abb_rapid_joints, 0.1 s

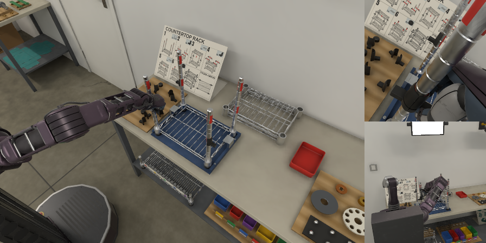R joints -43 134 15 85 136 -23 10, 582 -334 195, 2 22 -97, 100 -8 0, 3, tips 9 30 104, 13 53 105, 6 37 54, -9 36 48, -18 35 43. Torso joints 582. Base. Camera 128 -891 934, 48 43 -76, 61 -79 -6
MoveAbsJ [-43.0,134.0,15.0,84.6,136.0,-22.9,10.5], vmax, fine, tool0;
g_MoveTo 2.6;
Set_thumb [9.2,29.8,103.6];
Set_index [12.7,52.8,105.3];
Set_middle [5.8,37.2,53.6];
Set_ring [-8.6,35.9,47.8];
Set_little [-18.1,34.6,43.3];
Set_torso [582.1];
Set_base [0.0,0.0,0.0];

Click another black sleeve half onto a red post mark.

MoveAbsJ [-43.6,132.5,16.3,83.8,135.7,-23.6,8.9], vmax, fine, tool0;
g_MoveTo 0.0;
Set_thumb [13.2,33.8,102.7];
Set_index [13.7,44.8,103.3];
Set_middle [5.8,37.2,54.6];
Set_ring [-8.6,35.9,48.8];
Set_little [-18.1,34.6,44.3];
Set_base [0.0,0.3,0.1];
